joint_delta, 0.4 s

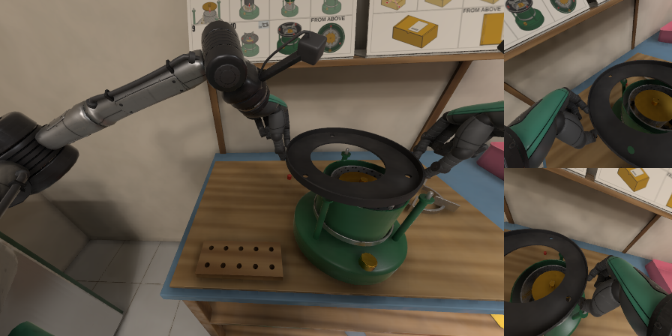R joints 86 66 -53 120 77 -81 59, 497 -184 262, 0 30 -95, 100 -2 -1, 22, tips 13 21 124, 14 73 125, 6 44 74, -10 40 66, -19 34 61. L joints 102 49 -71 118 72 -80 75, 498 64 260, 0 -31 -95, -100 0 0, 21, tips 12 -21 124, 14 -72 125, 6 -43 74, -10 -40 66, -19 -34 60. Torso joints 220. Base. Head 17 29. Camera 156 27 463, 75 26 -60, 29 -96 -5

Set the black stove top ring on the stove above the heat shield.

R454573517485554565397498t502500500i501497500m500500500r500500500l500500500 L501421472501448477594499t503500500i501501500m500500501r500500500l500500500 B500500500
